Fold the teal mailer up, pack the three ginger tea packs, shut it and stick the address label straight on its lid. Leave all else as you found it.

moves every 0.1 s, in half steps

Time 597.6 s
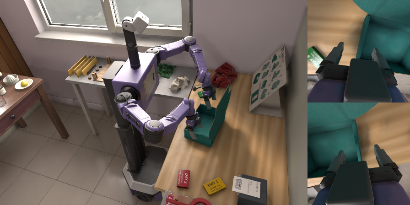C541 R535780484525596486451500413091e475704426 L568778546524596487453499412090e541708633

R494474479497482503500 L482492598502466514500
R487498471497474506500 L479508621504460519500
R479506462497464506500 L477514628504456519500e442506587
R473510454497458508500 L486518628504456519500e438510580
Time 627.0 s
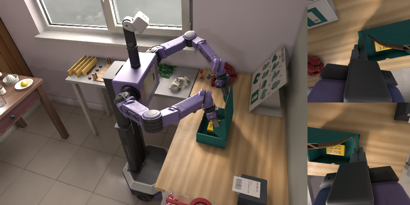C541 R561755473535593490487494401006e476690429 L589755537528594481431506428007e542694624

R519516515503536483500 L493512484488456492500
R518516516503536483500 L493512484488456492500
R516518515505534482500e518502513 L495512486488458492500
R514520515504530480500 L495514486486460491500
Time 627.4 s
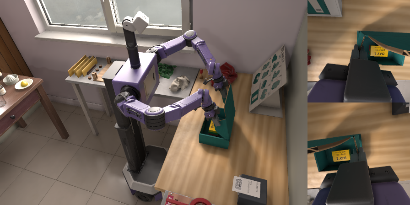C541 R564757476542589484464500407006e479688432 L588757535538591482453502412007e542693623

R501528513498520474500 L492518488485464487500
R485536511491510470500 L488524492484472480500
R476544512487502466500 L479530501483484473500
R473548509486500464500e500526492 L473536506483494464500e498526527
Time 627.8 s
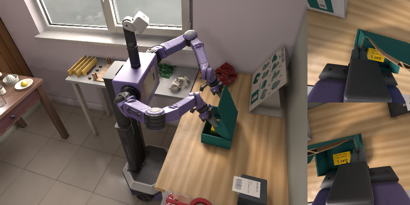C541 R561761478558578476458503409006e479689432 L585761534553582480468498405007e542692623

R474548510486498464500e507534496 L470540509482498460500e499538528
R477548511484498465500e514540500 L471542510483500458500e502548523
R481546509484498465500e520544504 L474544510482500457500
R481548506484500465500 L476546509485502457500
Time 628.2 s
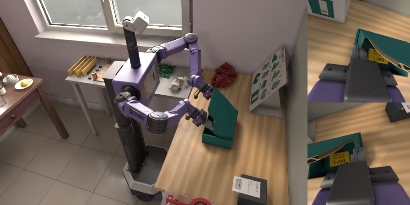C541 R557769480574560470460503408005e481695431 L580769536573563473467497405006e542700628

R483548505484498463500 L479548506483502456500
R484546507484498465500 L483546505486504458500
R488532505489498477500 L489532502490502471500
R494516503495498488500 L493516501495502486500
